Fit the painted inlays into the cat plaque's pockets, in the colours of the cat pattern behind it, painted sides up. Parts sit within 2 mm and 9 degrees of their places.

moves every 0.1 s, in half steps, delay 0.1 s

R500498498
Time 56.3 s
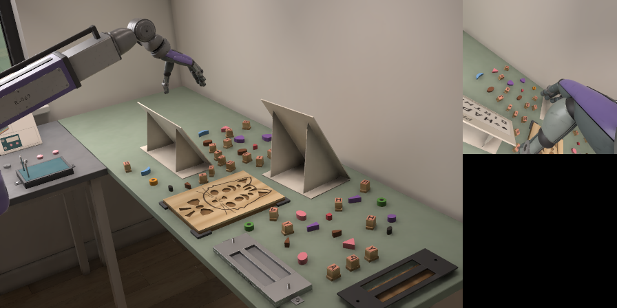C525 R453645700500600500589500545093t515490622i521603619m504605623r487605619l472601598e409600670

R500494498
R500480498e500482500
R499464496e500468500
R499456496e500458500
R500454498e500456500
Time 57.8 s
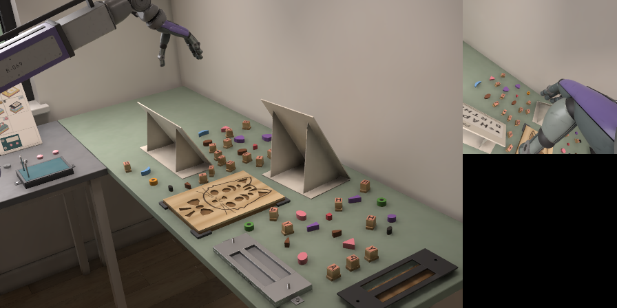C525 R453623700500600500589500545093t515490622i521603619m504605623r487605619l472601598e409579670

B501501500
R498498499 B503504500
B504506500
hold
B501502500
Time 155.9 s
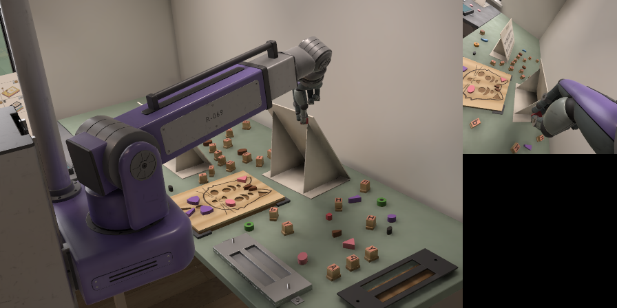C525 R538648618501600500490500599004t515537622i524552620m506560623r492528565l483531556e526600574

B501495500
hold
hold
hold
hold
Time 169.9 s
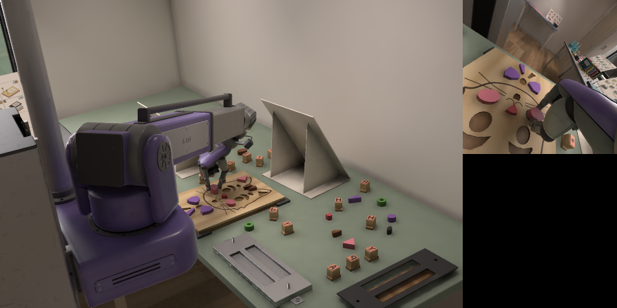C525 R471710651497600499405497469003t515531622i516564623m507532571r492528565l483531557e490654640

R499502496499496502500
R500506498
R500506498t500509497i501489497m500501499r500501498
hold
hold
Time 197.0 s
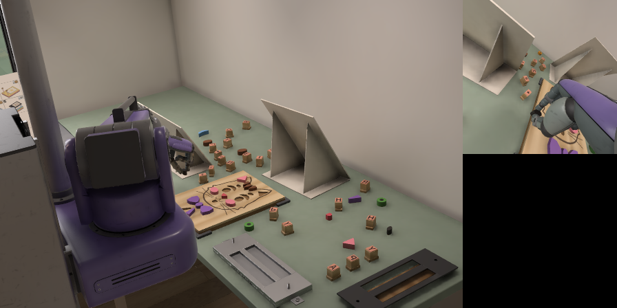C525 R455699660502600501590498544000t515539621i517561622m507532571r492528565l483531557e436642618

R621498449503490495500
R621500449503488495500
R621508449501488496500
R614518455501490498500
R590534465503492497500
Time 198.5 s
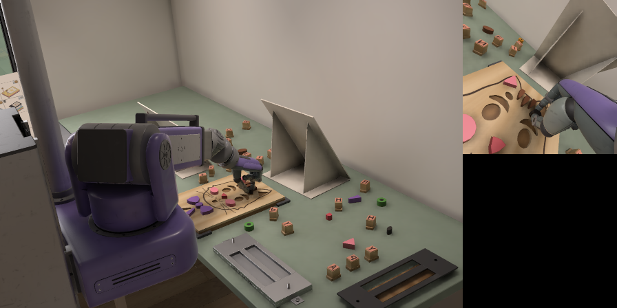C525 R498711643506600502582494557000t517539621i517561622m507533570r492529564l483531556e468653600

R500506498
R500504498
hold
hold
Rt500506498i500495499r500500499
Rt500499500i500499500r500500501
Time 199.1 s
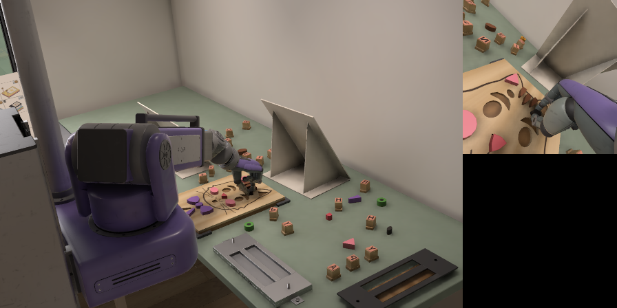C525 R498712643506600501581494558000t517539621i517561622m507533570r492529564l483531556e469653600

Ri500501500r499500500
Rt500499500r500500499
Rt500499500i500501500r500500499
R501496498i500501500
R501480498t500495500i500505500m500500501r500500501l500500501
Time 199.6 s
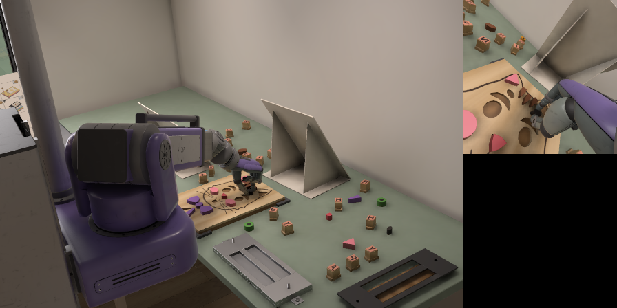C525 R498712643506600501581494558000t516537622i516563622m507533570r492529565l483531557e469653600

R505460495500504500500t499488500i499511501m500502505r500500503l500500502
R517442479500522500500t499485500i499513501m500501510r500499506l500500508
R533438461500542502500t499488500m500502512r499502509l499501510
R549454442500562502500m500501507r499502507l500500506
R561476431500574502500m499502504r499502505
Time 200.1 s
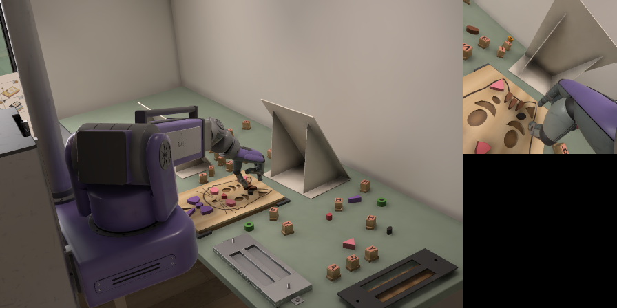C525 R502700637505600501591495540019t515522622i516577623m507534581r492529573l482531565e470643599

R566492426498580500500i500499499m499501503r500501503l500501502
R566496426498582500500i500498500m500501503l500501502
R567498423498584500500m500501503l500501505
R567500423500582500500m500501502
R567500423500582500500r500500501l500500502
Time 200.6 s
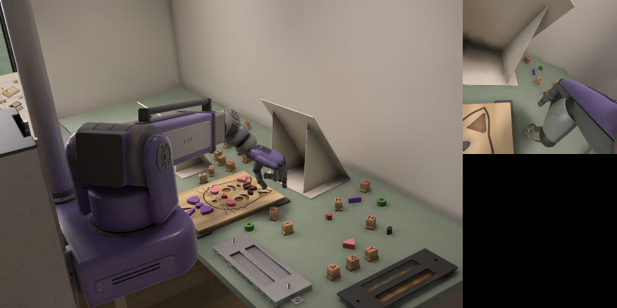C525 R519698618503600498595497470021t515520622i516576623m506536585r491531578l482532569e484642601

R567500423498584500500m500500501l500500501
R567500421498584500500
R567500423500582502500
R567500423500582500500
R567500423500582500500
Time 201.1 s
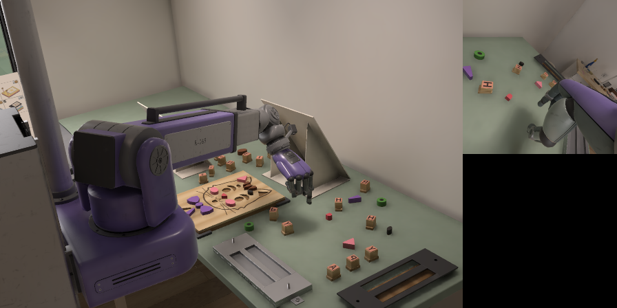C525 R536698599500600499550499413021t515520622i516575623m506536587r491531579l482532570e509642600

R567500421500582500500
R567500421500582500500
R565502424500580500500
R561508429500576500500
R551520440500564500500
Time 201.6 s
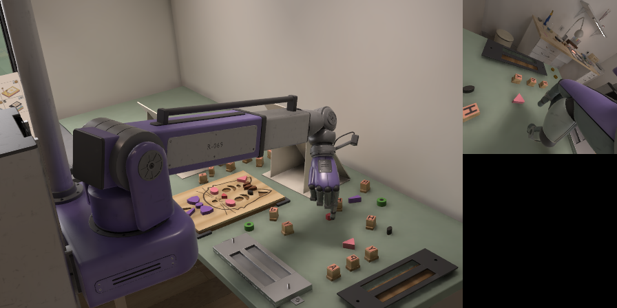C525 R553699579500600500479500402021t515520622i516575623m506536587r491531579l482532570e541643588

R540532453500548500500
R524536471500528498500
R509532485500512498500
R501518496
hold
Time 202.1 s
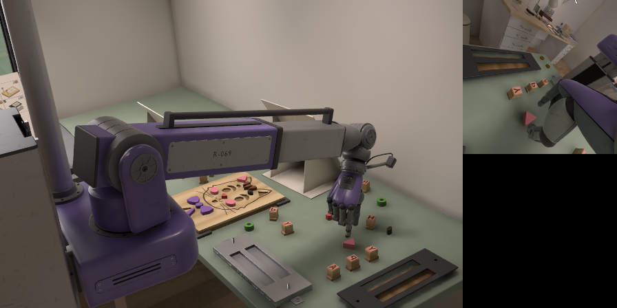C525 R560707571500600500450500413021t515520622i516575623m506536587r491531579l482532570e552650582

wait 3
R498498499
hold
R498498499
hold
hold
R500516498
R498532499
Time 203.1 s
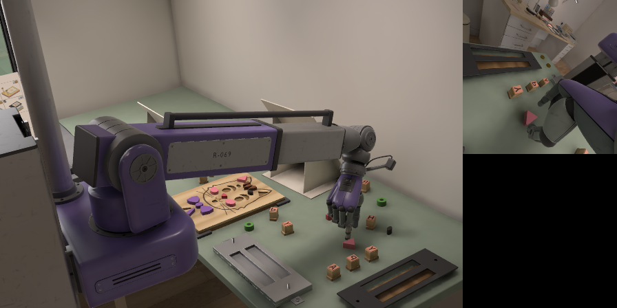C525 R560707571500600500450500413021t515520622i516575623m506536587r491531579l482532570e551651582

R498538499
R500532498
R500520498
hold
R500498498
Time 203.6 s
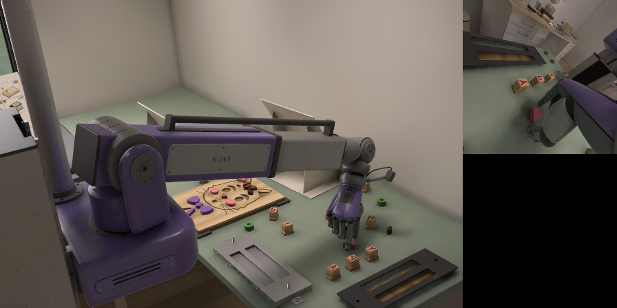C525 R560716571500600500450500413021t515520622i516575623m506536587r491531579l482532570e552657582

hold
Rt500501500i499493499
Rt500504500i500490499
Rt500508500i500493499
Rt500504500i500498500
Rt500503500
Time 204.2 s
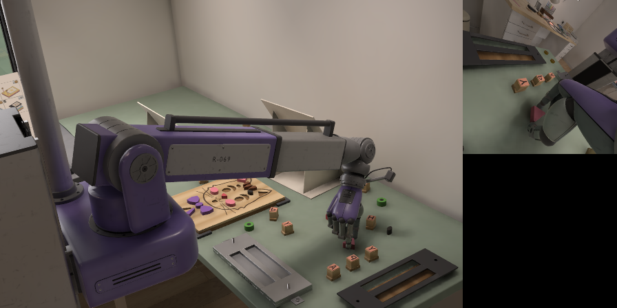C525 R560715571500600500450500413012t515525622i515567622m506536587r491531579l482532570e552657582

Ri500502500r500500499
Rt501507498i501496499m500499498r500500497l500500499
Rt501511497i501490498m500498496r500499496l501499496
Rt501511497i501489498m500498496r500499496l502499496
Rm500498496r500499496l502500496
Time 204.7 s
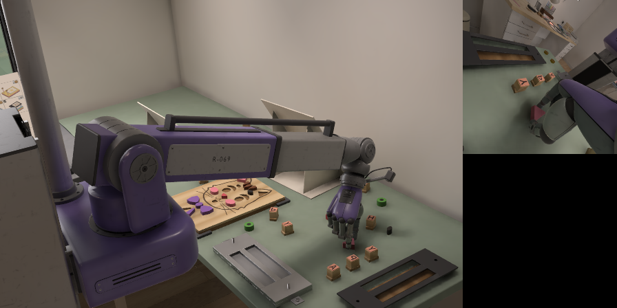C525 R560715571500600500450500413008t516528621i515567622m506535584r492531576l482531567e552657582

Rm500498496r500499496l502500496
Rm500498496r500499496l501499496
Rm500499496r500499496l500499496
R500496498m500499496r500499496l500499496
R500480498m500499496r500499496
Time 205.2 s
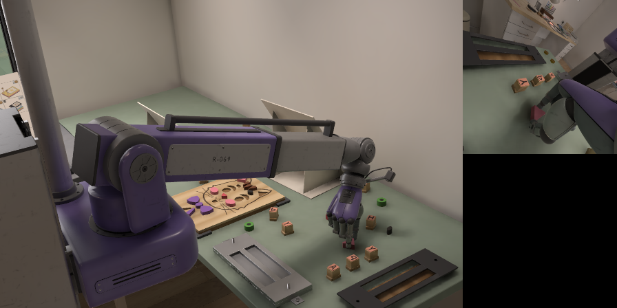C525 R560715571500600500450500413007t516528621i515567622m506533578r492529571l484530561e552657582

R498458500500496500500m500499496r500499496l500501498
R490434511500482500500m500499496r500500496
R479422524500466502500
R467438539500444500500t500510497m500500497r500500497l500500499
R457462552500426500500
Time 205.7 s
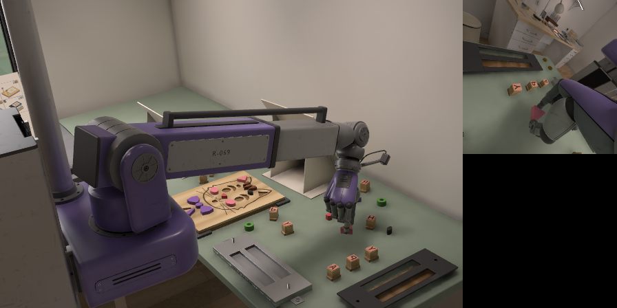C525 R557701575500600500466500406007t515528621i515567622m507531573r492528566l483531557e542644587

R453484559500418500500
R452494562500416500500m500501498r500501497
R452498562500416500500
R451498560500416500500
R451500560500416500500
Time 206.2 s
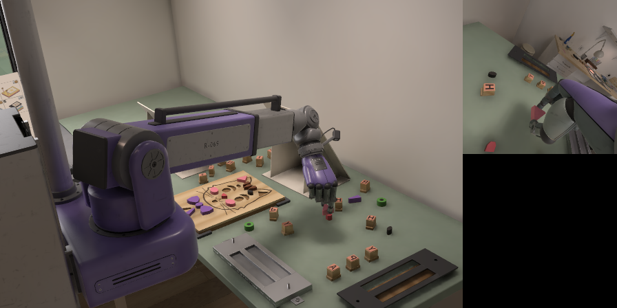C525 R545698591499600499539500408007t515528621i515567622m507533570r492529564l483531556e514642596

R451500560502414500500
R452498562502414500500
R452498562502416500500
R453498559502416500500
R453498559502414500500
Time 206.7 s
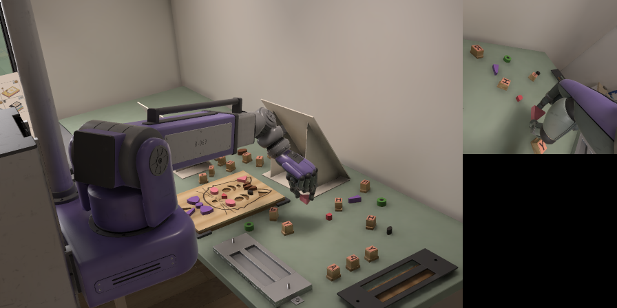C525 R533698607500600498592499461007t515528621i515567622m507533570r492529564l483531556e492641593

R453500559502416500500
R452500562502416501500
R452498562504416501500
R454498561504416501500
R453498559502416501500
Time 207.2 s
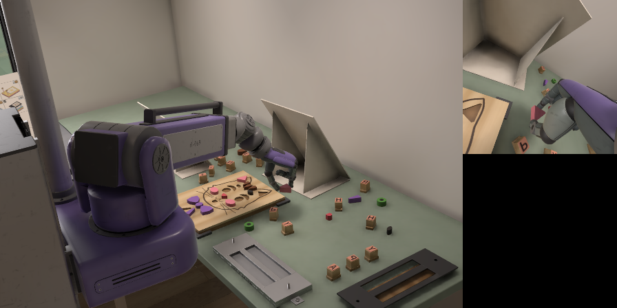C525 R520698624502600498593499537007t515528621i515567622m507533570r492529564l483531556e484641589

R453500559502414501500
R455506559504416501500
R460514555505424503500
R470532543503442503500
R481548530503460503500
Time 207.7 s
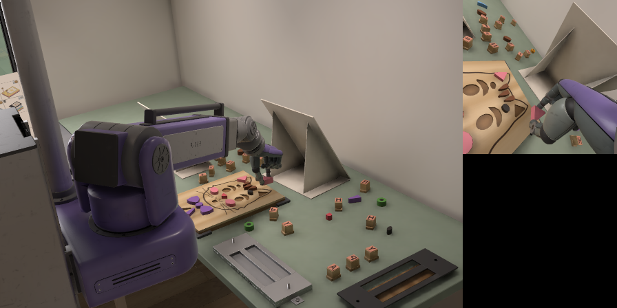C525 R508701639502600500545499589007t515528621i515567622m507533570r492529564l483531556e488644592

R491548513503480503500
R499536502
R501518498
R501504498500500500500
R500500498500500500500
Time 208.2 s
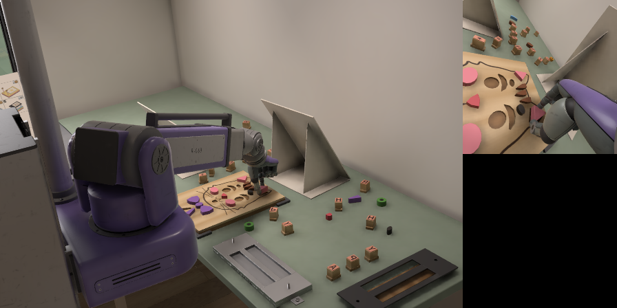C525 R506710642501600501533499594007t515528621i515567622m507533570r492529564l483531556e489651593

Rt502509498
hold
R502500500500502502500
R502502500500506502500
R500506498
